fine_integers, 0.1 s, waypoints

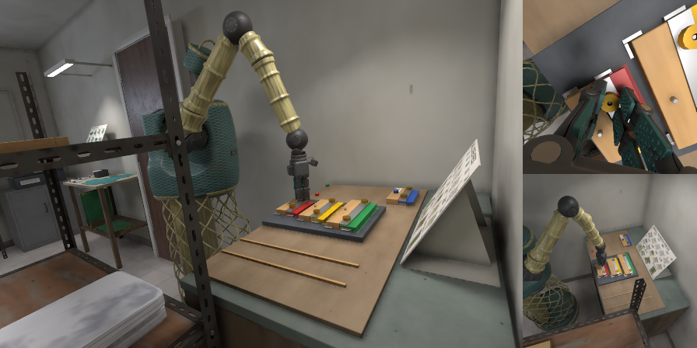R 604 -196 84, 0 0 -100, 52 -86 0, 20. Camera 912 -1232 404, -41 89 -19, 91 40 -12
60410,-19611,8410,-30215,-8437,-1,2047

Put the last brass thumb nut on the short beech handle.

60467,-19632,8409,-31062,-4395,-29,25
